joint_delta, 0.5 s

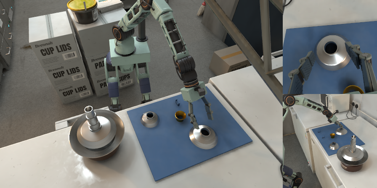R joints -37 38 -18 87 28 20 -21, 692 299 107, 56 25 -79, 41 -91 0, 79. Torso joints 312. Base. Camera 1136 -50 870, -65 9 -75, 16 99 -2

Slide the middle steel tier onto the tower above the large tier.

R508549501456536498472491
